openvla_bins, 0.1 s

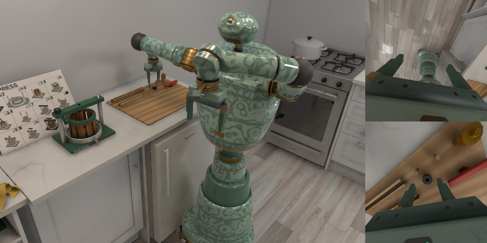R -188 -268 2011, -2 85 53, 90 -21 38, 54. L 72 0 991, -2 85 52, -79 -33 51, 110. Base. Camera 894, 2 -85 -52

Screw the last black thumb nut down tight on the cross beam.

129 130 129 128 128 128 125 128 128 128 128 128 128 255 128 128 128
